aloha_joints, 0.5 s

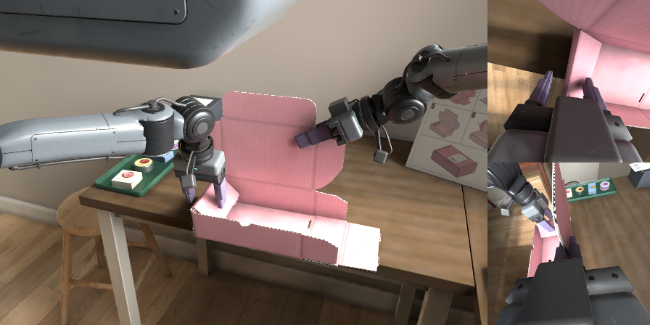R joints 44 42 -72 83 -44 26 26, 456 -75 908, -6 87 -49, 100 5 -2, 7. L joints -7 15 -36 103 6 -78 36, 361 110 781, 23 2 -97, 6 -100 -1, 62. Torso joints 678. Base. Camera -336 -243 1289, 82 31 -48, 35 -94 -1
[-0.129, 0.264, -0.628, 1.793, 0.102, -1.363, 0.630, 0.65, 0.774, 0.738, -1.256, 1.444, -0.775, 0.458, 0.458, 0.07, 0.678, 0.000, 0.000, 0.000]

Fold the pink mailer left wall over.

[-0.073, 0.274, -0.719, 1.694, 0.146, -1.330, 0.665, 0.34, 0.779, 0.737, -1.262, 1.436, -0.784, 0.465, 0.454, 0.00, 0.678, 0.000, 0.000, 0.000]
